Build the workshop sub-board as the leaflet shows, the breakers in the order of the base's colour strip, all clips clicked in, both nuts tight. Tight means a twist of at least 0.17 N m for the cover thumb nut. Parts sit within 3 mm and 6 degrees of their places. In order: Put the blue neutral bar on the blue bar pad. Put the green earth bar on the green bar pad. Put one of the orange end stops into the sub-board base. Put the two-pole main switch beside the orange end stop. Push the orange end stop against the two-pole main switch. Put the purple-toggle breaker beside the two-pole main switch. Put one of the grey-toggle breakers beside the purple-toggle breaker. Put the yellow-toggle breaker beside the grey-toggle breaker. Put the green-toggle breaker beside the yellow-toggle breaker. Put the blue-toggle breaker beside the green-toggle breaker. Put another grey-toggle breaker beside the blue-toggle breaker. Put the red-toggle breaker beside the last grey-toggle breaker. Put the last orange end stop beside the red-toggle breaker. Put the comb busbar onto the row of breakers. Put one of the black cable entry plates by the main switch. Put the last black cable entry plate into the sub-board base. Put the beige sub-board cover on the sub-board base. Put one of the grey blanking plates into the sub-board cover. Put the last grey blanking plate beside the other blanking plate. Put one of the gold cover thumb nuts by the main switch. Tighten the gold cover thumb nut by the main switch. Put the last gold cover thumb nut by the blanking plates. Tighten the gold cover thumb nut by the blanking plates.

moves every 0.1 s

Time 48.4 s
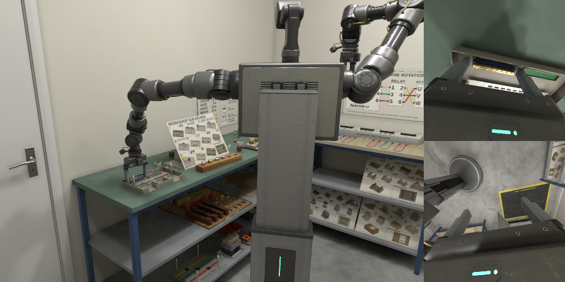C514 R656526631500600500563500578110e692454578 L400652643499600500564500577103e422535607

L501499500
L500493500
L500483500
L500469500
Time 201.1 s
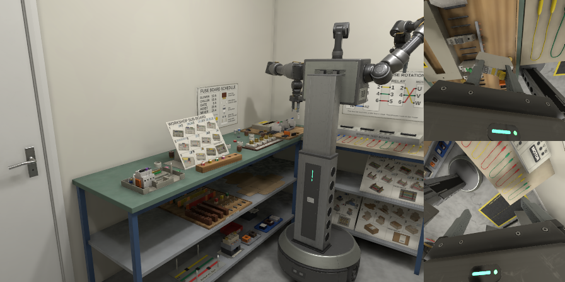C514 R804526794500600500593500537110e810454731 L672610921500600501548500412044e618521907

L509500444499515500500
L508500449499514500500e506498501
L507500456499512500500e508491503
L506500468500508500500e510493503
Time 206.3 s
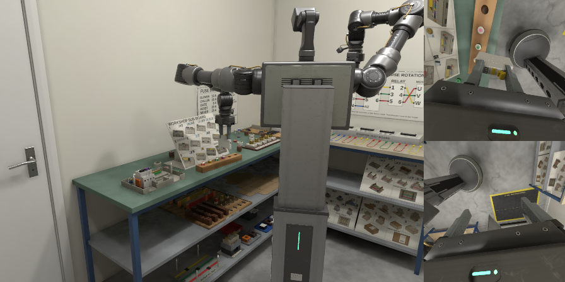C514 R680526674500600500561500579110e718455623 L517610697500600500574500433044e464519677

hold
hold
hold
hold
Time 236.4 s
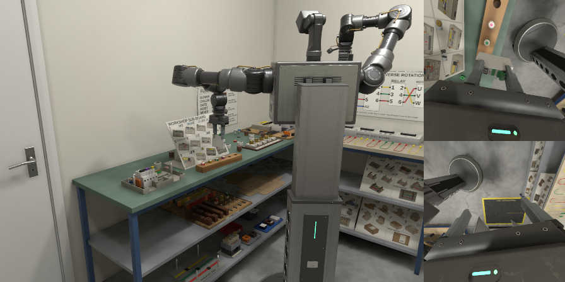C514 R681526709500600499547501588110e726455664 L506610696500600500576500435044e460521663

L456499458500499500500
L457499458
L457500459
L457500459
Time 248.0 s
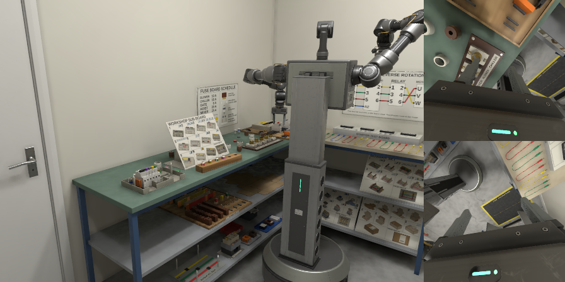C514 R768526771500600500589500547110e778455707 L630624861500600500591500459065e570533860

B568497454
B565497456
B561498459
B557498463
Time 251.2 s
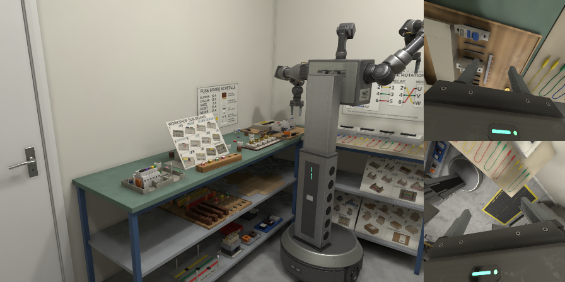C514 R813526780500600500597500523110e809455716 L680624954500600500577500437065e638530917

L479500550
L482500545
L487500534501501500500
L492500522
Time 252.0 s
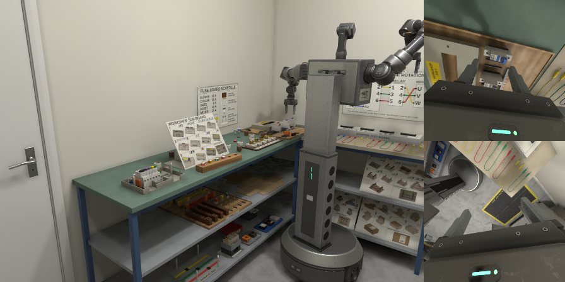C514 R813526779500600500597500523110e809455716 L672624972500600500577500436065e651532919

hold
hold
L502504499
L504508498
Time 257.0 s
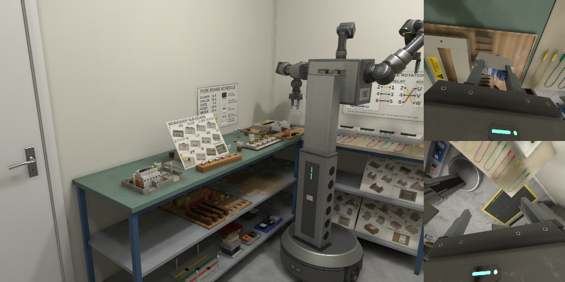C514 R813526780500600500597500523110e810454716 L681610957500600501565501424044e639522917

L520501446499518500500e487499496
L522500447499518500500
L521501447499517500500
L521500446499518500500
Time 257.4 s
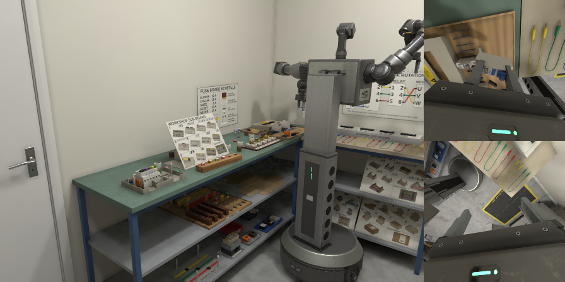C514 R813526780500600500597500523110e809455716 L687610938500600501547501412044e635521916

L521500446499518500500
L521500447499518500500
L521500447499517500500e518497506
L518500452499516500500e522497505
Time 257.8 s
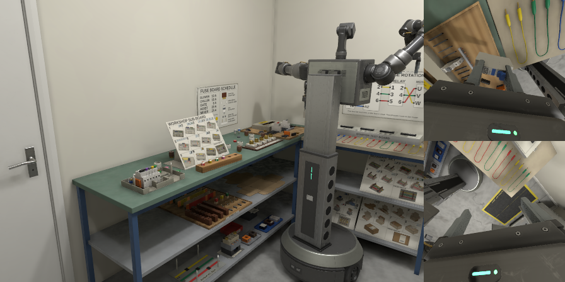C514 R813526779500600500597500523110e809455716 L696610915500600500522500402044e640521918

L516500458499514500500e523497505
L512500470499510500500e519497504
L508500481499506500500e513496503
L503500491e507497501
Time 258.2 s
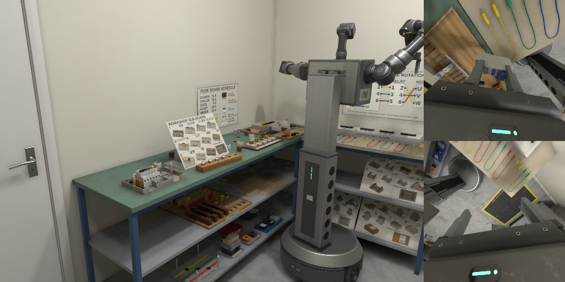C514 R813526779500600500597500523110e809455716 L701610902500600500507500400044e648520919

hold
hold
hold
hold
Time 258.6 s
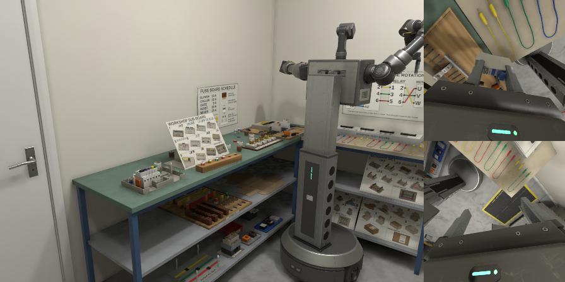C514 R813526780500600500597500523110e809455716 L701610901500600499507499400044e648520919

B499500501
B495500503
B488500507
B481500512
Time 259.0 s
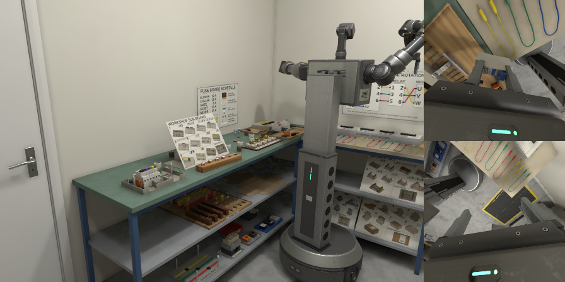C514 R811527780499600500597501524110e808455716 L698611900499600499508499400044e646520917

L497499498501500499500 B475500516
B469499519
B463499523
B457499526
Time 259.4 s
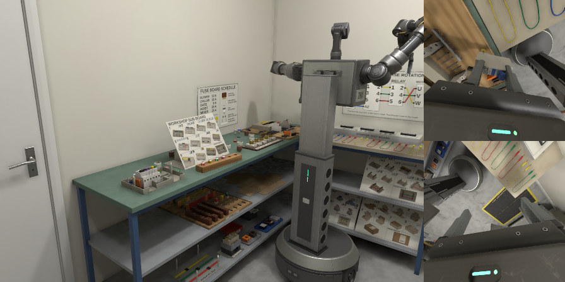C514 R799526777500600500596500530110e801455714 L679611891500600500514500401044e628520907

L499499500 B452499528
B447498532
R498499498 B443498535
B438498537
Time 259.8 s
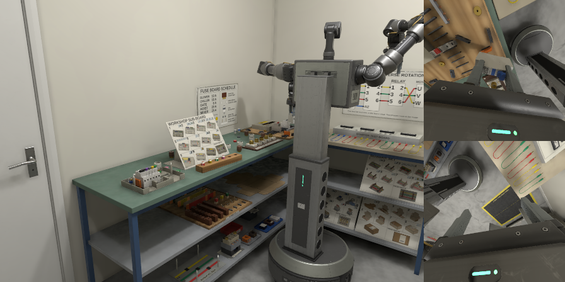C514 R781526773500600500592500538110e789455710 L650611875500600500523500403044e599520886

B434498538
R500500499 B430497542
B429497543
B426497544
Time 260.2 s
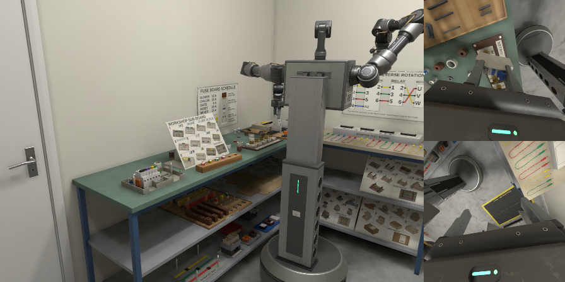C514 R757526764500600500587500549110e774455704 L616611850500600500535500406044e564520855

B425497544
B424497546
B422497546
B422496546
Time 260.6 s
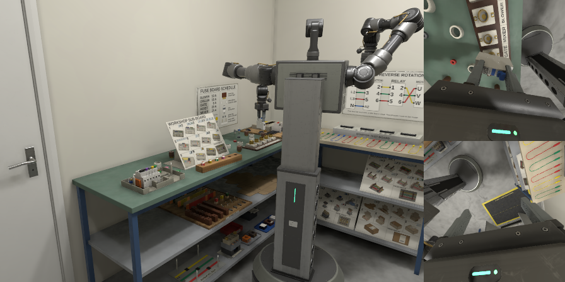C514 R734526752500600499580500560110e758455693 L582611817500600500547500412044e530520817

B423496546
B424497545
B426497542
B428497543
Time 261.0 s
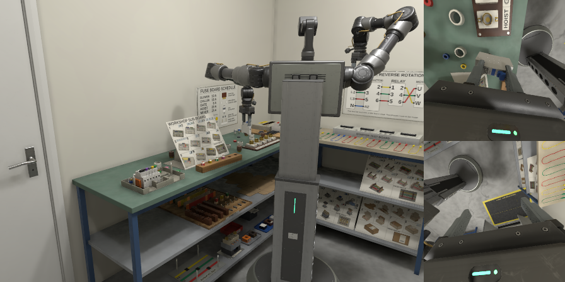C514 R712526736500600500571500570110e744455681 L553610781500600500558500419044e502520774

B430497543
B433497539
B437497537
B442498534
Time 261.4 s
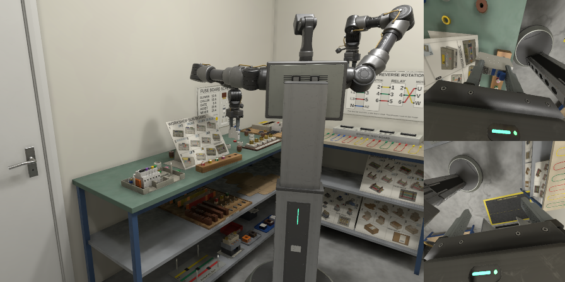C514 R694526720500600500562500578110e732455670 L531610747500600500567500426044e481520732

B446498530
B452498528
B456498526
B462499522
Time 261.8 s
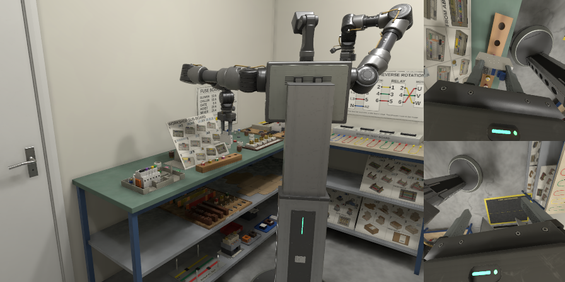C514 R683526708500600500556500583110e725455660 L519610721500600500573500432044e469520700

B468499517
R501500500 L501500501 B474499515
R502501502 L502500502 B480499512
B486499508
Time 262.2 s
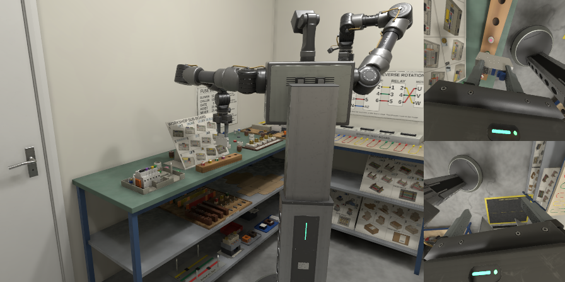C514 R679526701500600500552500585110e721455654 L513610708500600500576500435044e463520683

B493499503
hold
hold
hold
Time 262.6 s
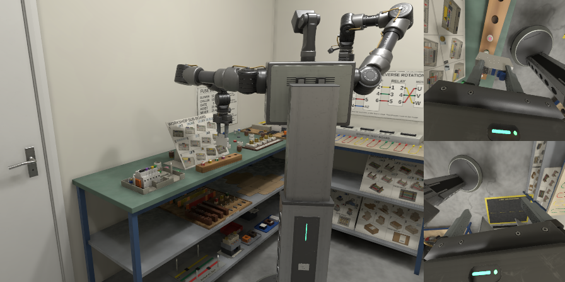C514 R679526700500600500552500585110e721455652 L513610706500600500576500435044e463520681

hold
hold
hold
hold
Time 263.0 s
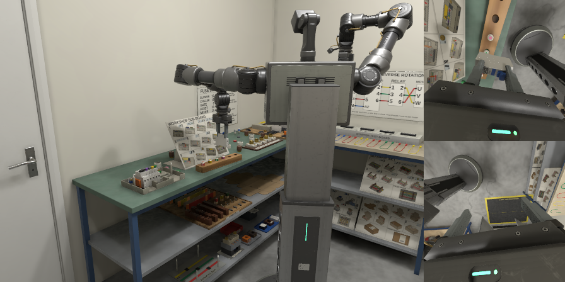C514 R678526700500600500552500585110e721455653 L513610706500600500576500435044e463520680

hold
L499500499 B500500500
L492500494
L483499487
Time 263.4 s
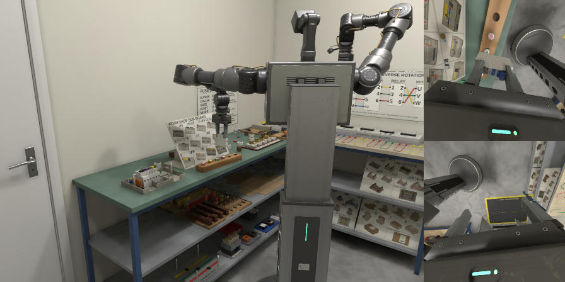C514 R678526700500600500552500585110e721455653 L511611705500600500576500435044e462520679

L469499478
L458499470
L451500465
L450500464
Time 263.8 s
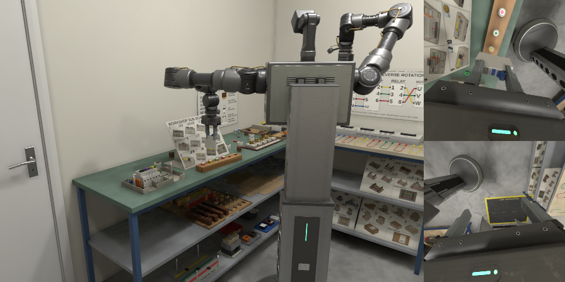C514 R678526700500600500552500585110e721455653 L495610693500600500576500435044e452523660

L451500465
L452499466
L453499466
L452500465500499500500e496506438
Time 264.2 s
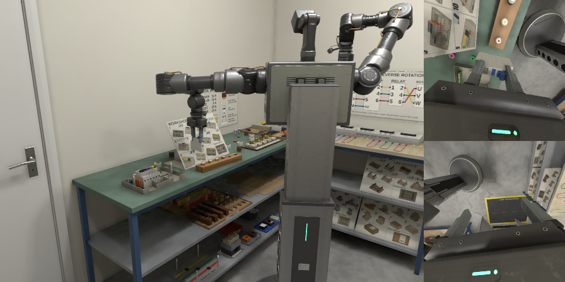C514 R678526700500600500552500585110e721455653 L475610680501600500576500435044e446528633

L451500465e499496443
Re500500499 L450500465e503486449
Re499500499 L451500466e505479456
L452499466e507473464
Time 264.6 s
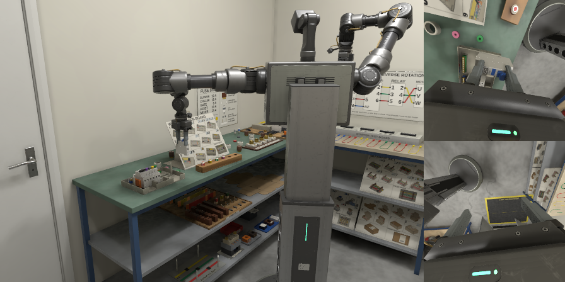C514 R678526700500600500552500585110e721455653 L456611666501600500576499435044e446524612

L451499466500499501500e507470469
L451499466e508476474
L451499466e507485478
L452499466e506494482
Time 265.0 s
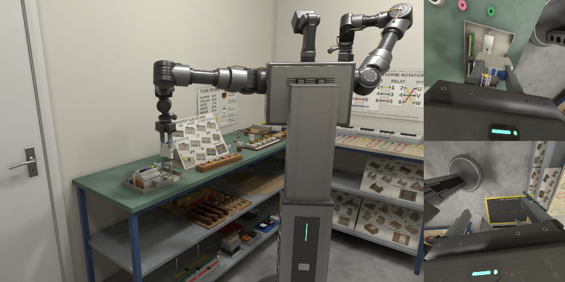C514 R678526700500600500552500585110e720455653 L437610653500600500577500436044e449515601

L454499470
L459501476
L475499492
L491499506
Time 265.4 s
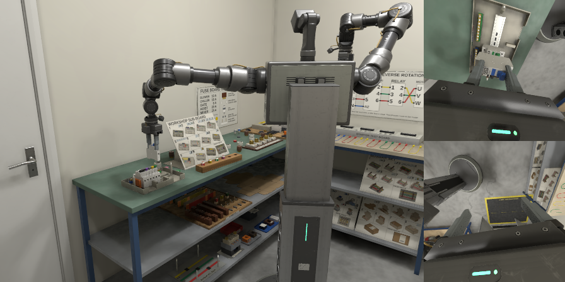C514 R678526700500600500552500585110e721454653 L423610646500600501577500436044e450513598

L501500510
hold
L501499501
hold
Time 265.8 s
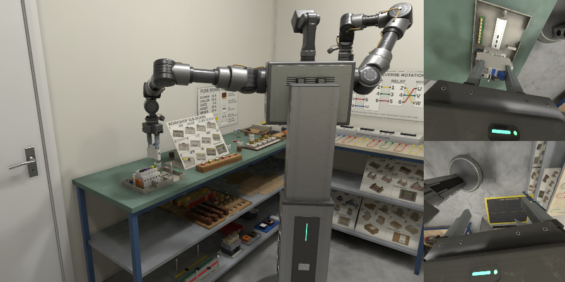C514 R678526700500600500552500585110e721454653 L423610648500600500577500436044e450513600

hold
hold
hold
hold
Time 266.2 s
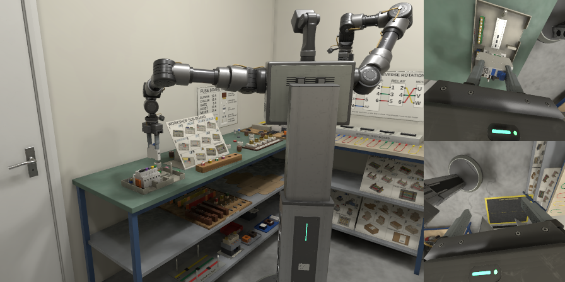C514 R678526700500600500552500585110e721454653 L423610648500600500577500436044e450513600

hold
L503505502
L506512504
L507525506
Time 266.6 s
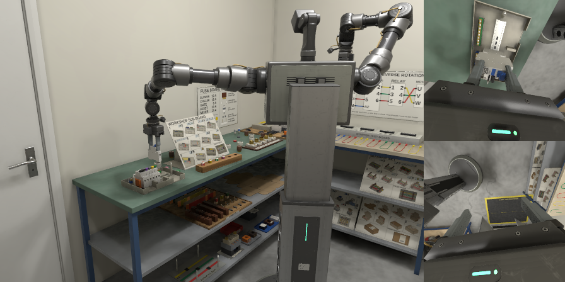C514 R678526700500600500552500585110e721454653 L425614649500600500577500436044e449514601

L506535506e496515511
L505541504
L502539501
L500532499
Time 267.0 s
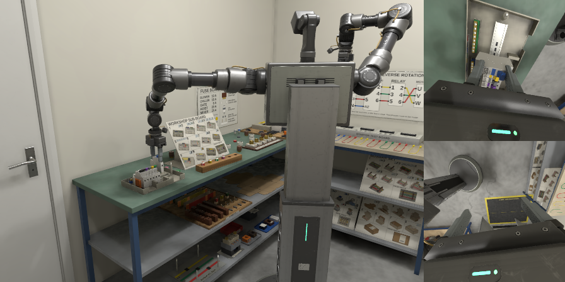C514 R678526700500600500552500585110e720455652 L426629650500600500577500436044e447520607

L500525499
L501518500
L501512500
L500506500
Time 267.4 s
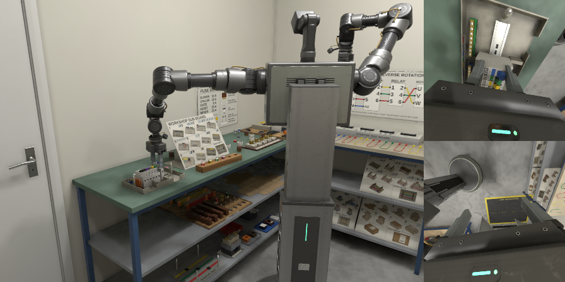C514 R678526700500600500552500585110e720455652 L426636650500600500577500436044e447522611

hold
hold
hold
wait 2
L499501497
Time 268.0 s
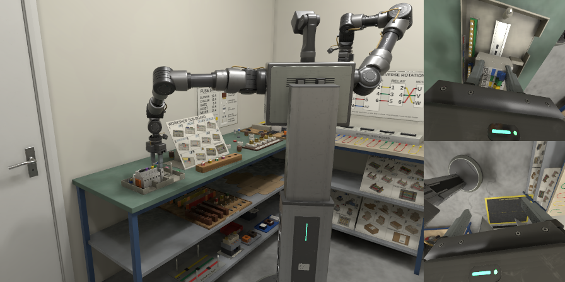C514 R678526700500600500552500585110e720455652 L426636650500600500577500436044e447522612

L498503494499500500500
L498506494
L499508497
L500510499
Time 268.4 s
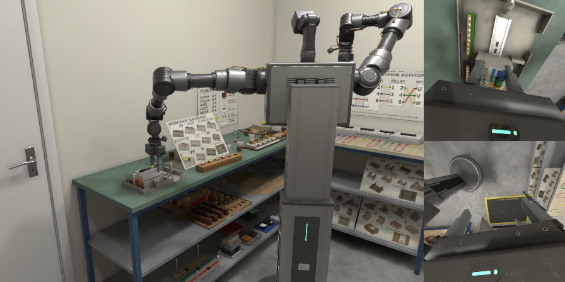C514 R678526700500600500552500585110e720455652 L425639648500600499577500436044e446523613

L500512500
L501513500
L501516500
hold
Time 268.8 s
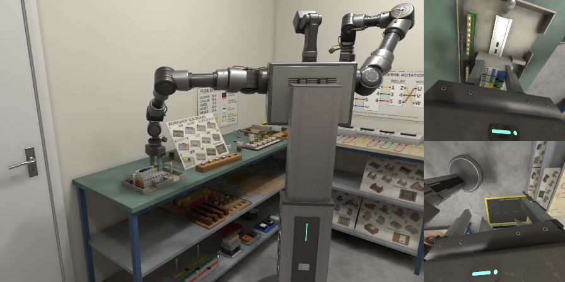C514 R680527699499600500552500585110e720455653 L425640648499600500577501436044e446524614

L501517500499501500500
hold
hold
L501511500
L501506500
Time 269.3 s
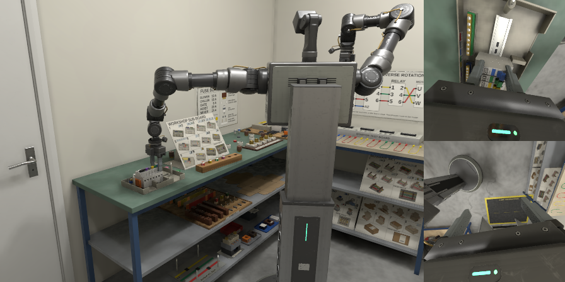C514 R679527699500600500552500585110e720455652 L425640648499600500577501436044e446523614

L501502500
L501498500
L501497500
hold
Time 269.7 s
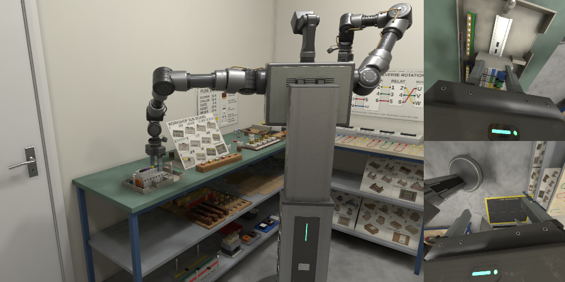C514 R678526700500600500552500585110e720455652 L425640648499600500577501436044e446523613

hold
L501498500500500500514
hold
L501491500
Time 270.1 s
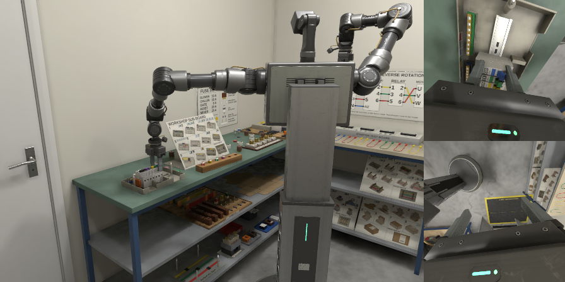C514 R678526700500600500552500585110e720455652 L425640648499600500577501436051e446523613

L501480500500500500514
L504467500e504490479
L510460504500498500500
L526468512500493500500
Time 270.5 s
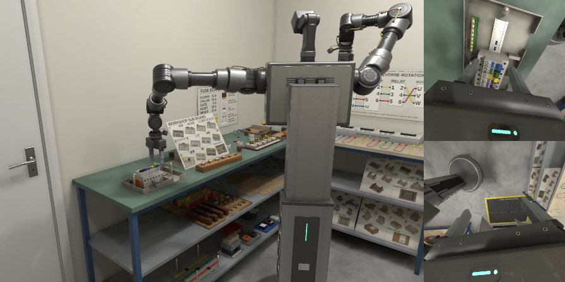C514 R678526700500600500552500585110e720455653 L427628649499600500578501437065e448519606

L543484519499489500500
L554496525499487499500
L556500527500486499500e496508514
L556501527500486500500e496511520
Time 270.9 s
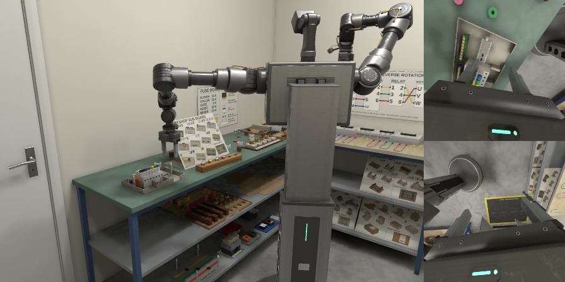C514 R678526700500600500552500585110e721454653 L446624657499600499587500451065e447519608

L555501526500486500500
L556501524500486499500
L556499525500486499500
L556500525500486499500
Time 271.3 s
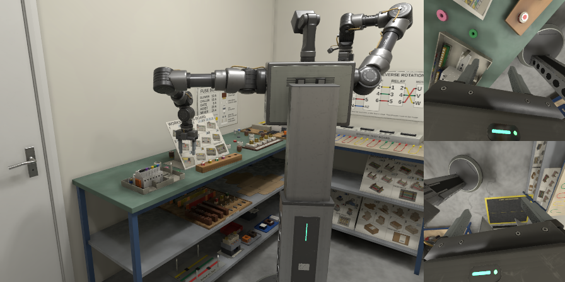C514 R678526700500600500552500585110e720455653 L467624667499600500595501468065e446523621

L556500526500486499500
L556500526500485499500
L555500526500485500500
L551501523500487500500
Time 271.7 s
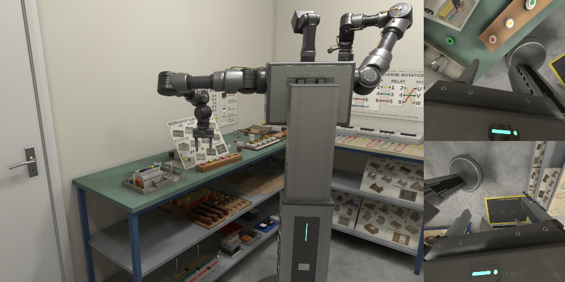C514 R678526700500600500552500585110e720455653 L489624677500600500599500487065e447529643

L547500521500488500500e516511559
L534500515500491500500
L522499511500494500500
L510500504
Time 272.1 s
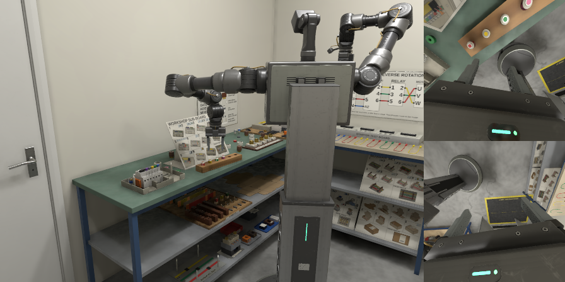C514 R678526700500600500552500585110e720455653 L504624684500600500600500499065e453532662

L504500501
hold
hold
hold
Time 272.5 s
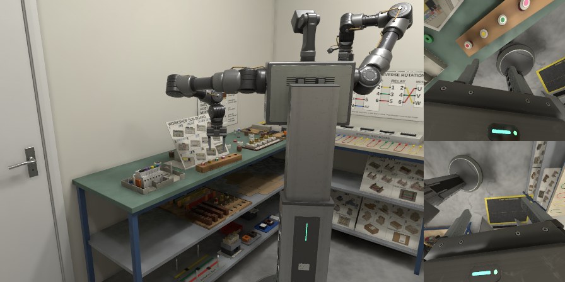C514 R678526700500600500552500585110e721455653 L505624684500600500600500500065e454533663

B502500499
B506500497
B512500493
B520500489
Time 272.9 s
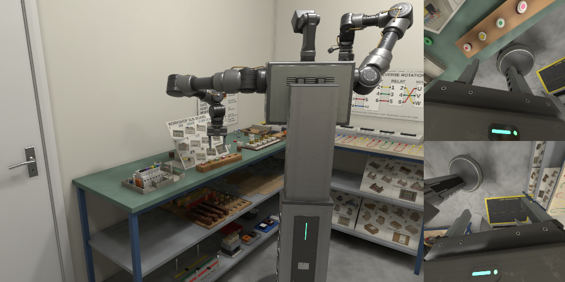C514 R679526701500600500553500585110e721455654 L506624687500600500600500499065e454533666

B527500485
B533499482
B539499479
B546499476
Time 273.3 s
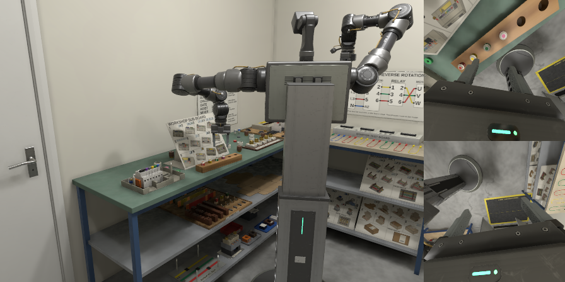C514 R686526710500600500557500582110e725455660 L512624705500600500600500494065e460533687

R501500500 B552499474
B556499469
B561498466
R502501502 B565498464
